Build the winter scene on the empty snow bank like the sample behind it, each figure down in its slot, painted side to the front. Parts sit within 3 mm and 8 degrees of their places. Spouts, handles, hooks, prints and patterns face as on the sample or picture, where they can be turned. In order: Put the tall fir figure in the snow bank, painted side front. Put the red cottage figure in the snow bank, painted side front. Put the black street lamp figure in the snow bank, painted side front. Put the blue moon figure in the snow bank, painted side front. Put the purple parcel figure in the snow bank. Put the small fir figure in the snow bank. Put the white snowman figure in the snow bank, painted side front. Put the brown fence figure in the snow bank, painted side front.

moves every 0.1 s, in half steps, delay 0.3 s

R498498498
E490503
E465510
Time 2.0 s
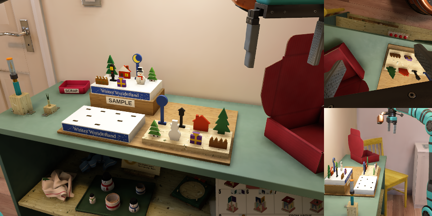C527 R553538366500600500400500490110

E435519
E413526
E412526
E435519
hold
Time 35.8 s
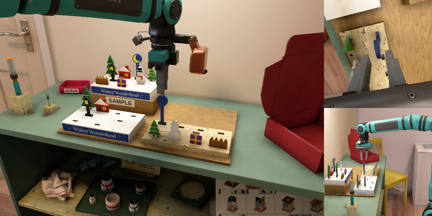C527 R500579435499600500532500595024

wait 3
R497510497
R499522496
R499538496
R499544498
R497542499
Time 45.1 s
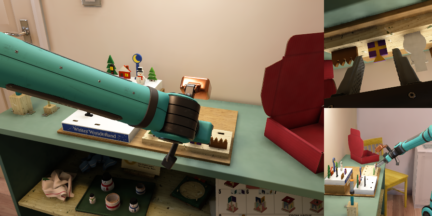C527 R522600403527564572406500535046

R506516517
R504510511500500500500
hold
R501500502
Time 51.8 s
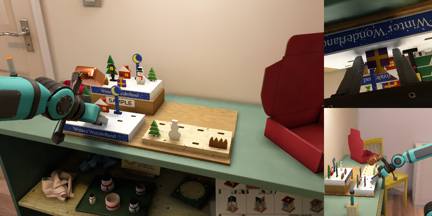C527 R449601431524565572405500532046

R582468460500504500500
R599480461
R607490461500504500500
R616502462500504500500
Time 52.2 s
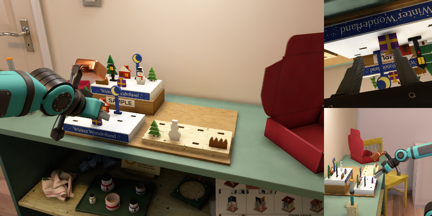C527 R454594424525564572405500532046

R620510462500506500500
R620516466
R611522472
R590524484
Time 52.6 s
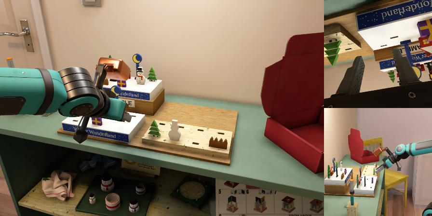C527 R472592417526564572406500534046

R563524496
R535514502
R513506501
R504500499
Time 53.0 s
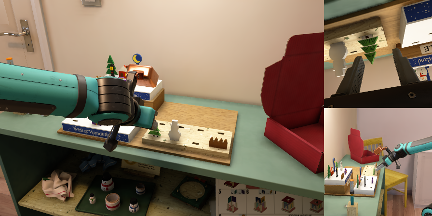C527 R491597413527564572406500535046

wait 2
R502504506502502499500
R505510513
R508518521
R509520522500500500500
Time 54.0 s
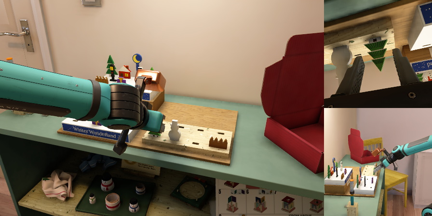C527 R493600417528564572407500536046

R503500501
hold
hold
R499498498500500500460
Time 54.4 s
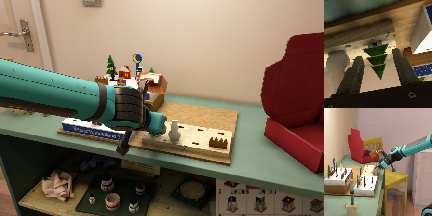C527 R494603419528564572407500536046

R499498498500500500460
R499498498500500500460
R499498498500500500490
R499498498500500500490
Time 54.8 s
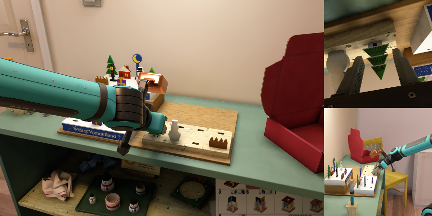C527 R495603420528564572407500536042

R499498498500500500490
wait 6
R500498496
hold
hold
R499478496
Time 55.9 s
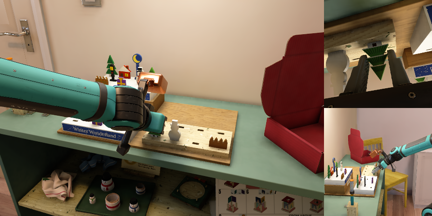C527 R494603420528564571407500536030

R497460499
R487440516
R472436539500498500500
R452444570500496500500
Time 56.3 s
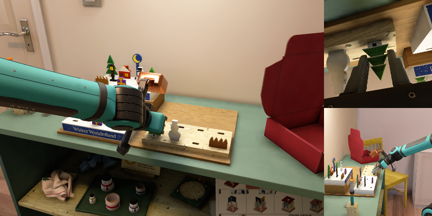C527 R495601419528564571407500536030

R437454591502494499500
R428470604503494501500
R430484603503494501500
R443502583
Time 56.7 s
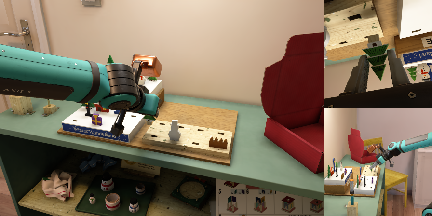C527 R489592427527565571406501535030

R460514555
R480522526
R493524509
R498518501
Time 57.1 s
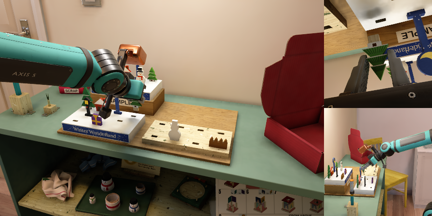C527 R479590443525564572406500533030

hold
hold
R499498498
hold
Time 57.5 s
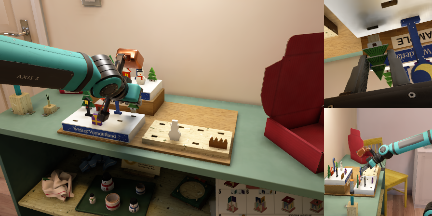C527 R477594445525564573405500533030

hold
R499504498
R497508499
R497512499
R497512499
R499510498
R499510498
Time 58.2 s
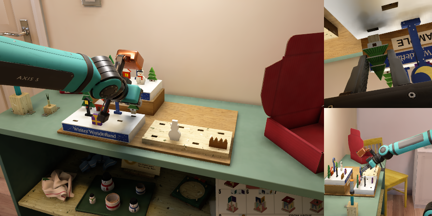C527 R477594445525564573405500533030

R501510497
R499514498
R500518500
R501518502
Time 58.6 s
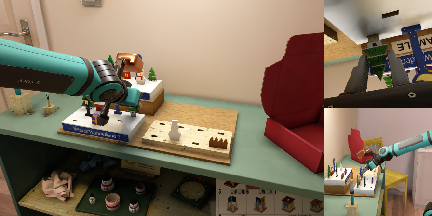C527 R477597446525564573405500533030

R501514502
hold
hold
hold
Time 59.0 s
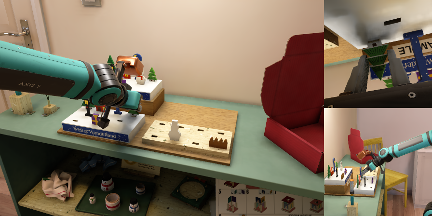C527 R477599446525564573405500533030

R500506500500500500515
hold
hold
hold
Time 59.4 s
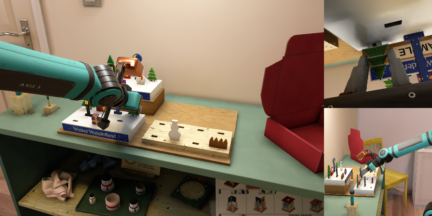C527 R477599446525564573405500533031

R498488488
R491474474
R489460455498506505500
R489452444495516510500
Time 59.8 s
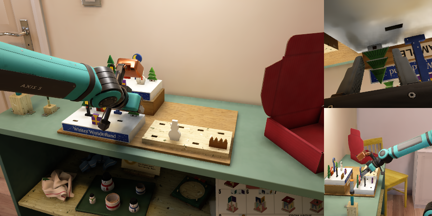C527 R477600446525564573405500533045

R498452446491528518500
R507458450489538521500
R520464455484548529479
R532466453481560534500
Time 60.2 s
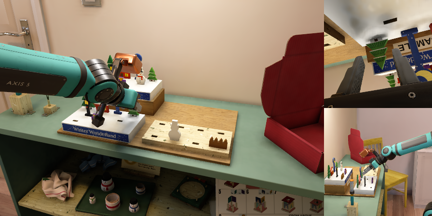C527 R475594439526566570407497537045

R545470450479570540500
R557472449478578545500
R565476449476584548500
R569480451474586552500
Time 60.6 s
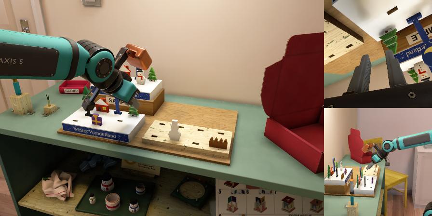C527 R478588431532577556423487562024

R569486452472586551500
R569490455472586551500
R572496454473584550500
R577502455475582549500
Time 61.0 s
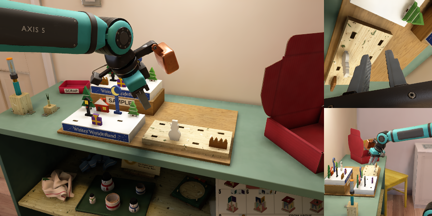C527 R490584422527593526472482594024

R574512459480568542500
R561524469485546528500
R541526480
R520518490
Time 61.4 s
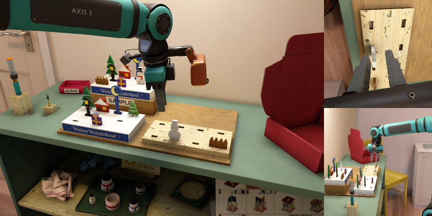C527 R503584414506600504523495597024

R507506496
hold
hold
hold
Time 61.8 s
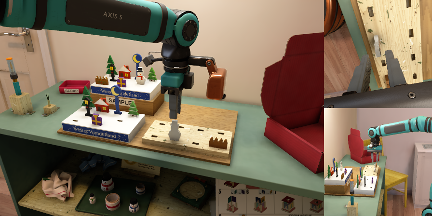C527 R508588412500600500532500595024

hold
R497498499
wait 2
R497510497
R497522497
R497536497500502500500
R497542499
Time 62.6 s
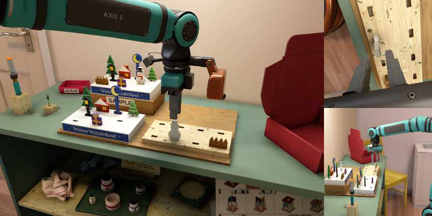C527 R508588412500600500532500595024

R499538498
R499532498
R499520496
R497512499
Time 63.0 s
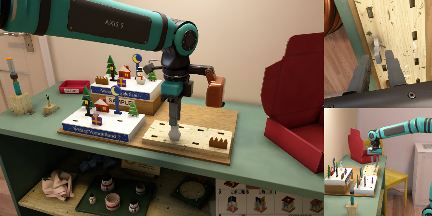C527 R508595412500600500533500595024

hold
hold
R499498498
R499498498500500500476
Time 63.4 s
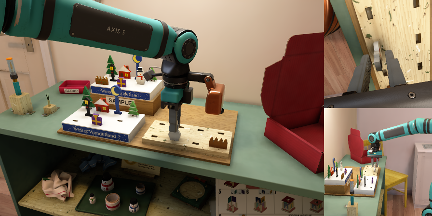C527 R508598412500600500533500595024

hold
hold
hold
hold
hold
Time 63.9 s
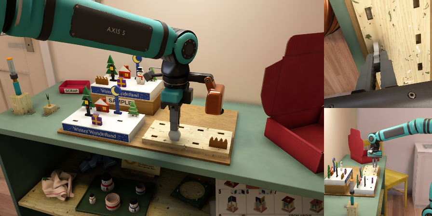C527 R508599412500600499533501595007

R497478497
R496460499502494499500
R487440505502474499500
R474436511502446499500
R460442518500418500500
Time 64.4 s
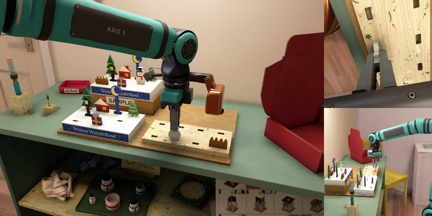C527 R508598412500600499533501595007

R452454524500400500500
R446468526500392502500
R446478528500388502500
R446482526502388500500
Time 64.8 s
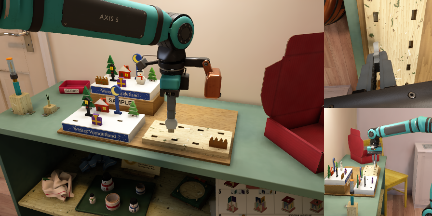C527 R504587414500600500500500600007

R445484526502386501500
R445488526502388501500
R445490528501386501500
R445494527501386502500
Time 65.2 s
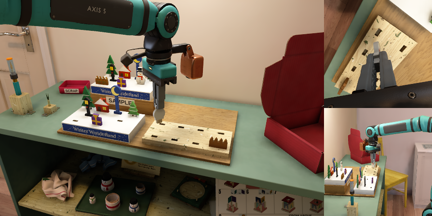C527 R496584419500600499446501584007

R446496527501386502500
R446498527500388500500
R445498527500388500500
R446500527502386500500
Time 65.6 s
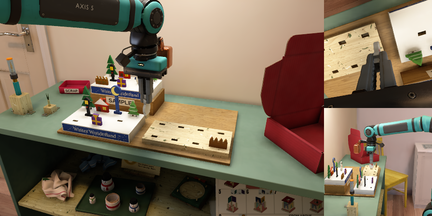C527 R487582424500600500405500532007

R446502527502386502500
R446506527501386503500
R447510528500388500500
R451516525500400500500
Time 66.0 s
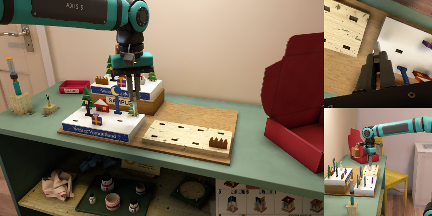C527 R477583429500600500409500458007

R460522519500416500500
R474526512501446502500
R486524504
R496516500
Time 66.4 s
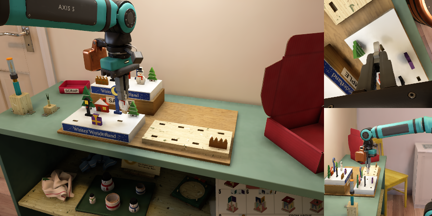C527 R468585434501600500452500412007

hold
hold
hold
R499504498
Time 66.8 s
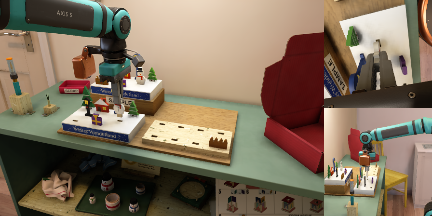C527 R466589435500600500468500405007

R497510499
R497514499
R497512499
R499510498
R499510498
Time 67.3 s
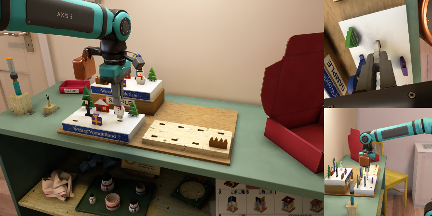C527 R466590435500600500468500405007

R499512498
R499514498
R499516498
R499518498
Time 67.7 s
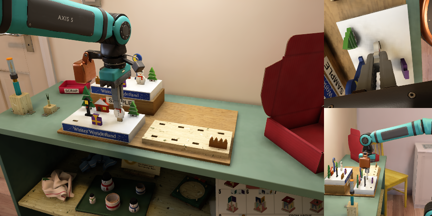C527 R466593435500600500468500405007

hold
hold
hold
R499504498500500500517
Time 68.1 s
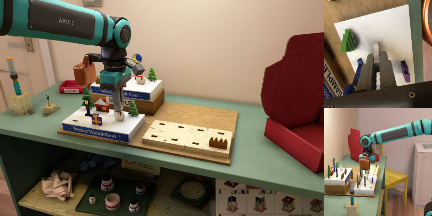C527 R466595435500600500468500405007

hold
hold
R499500498
R499486498
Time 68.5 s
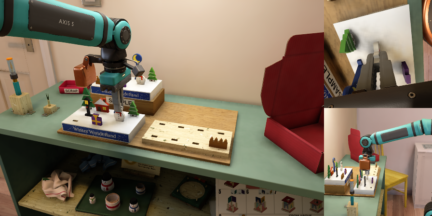C527 R466595435500600500468500405017

R499466498
R503438497
R512416492
R532410483
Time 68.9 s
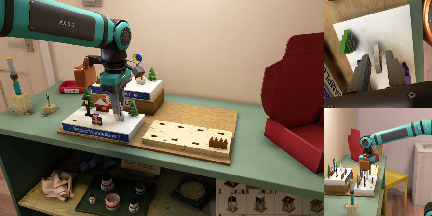C527 R466595435500600500468500405024

R557420470
R583444459
R603468450
R615488446
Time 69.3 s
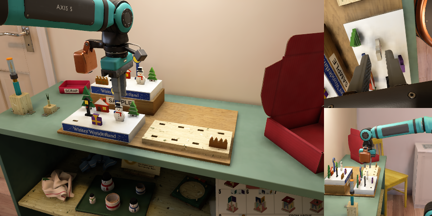C527 R470581433500600500468500405024

R618502443
R618514443
R618522443
R618528443
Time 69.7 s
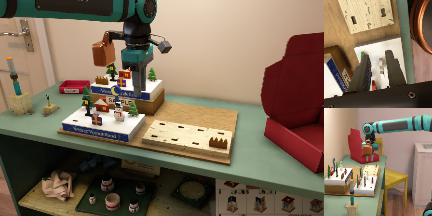C527 R488577425499600501468500405024

R616534444
R614540444
R612544445
R611548448
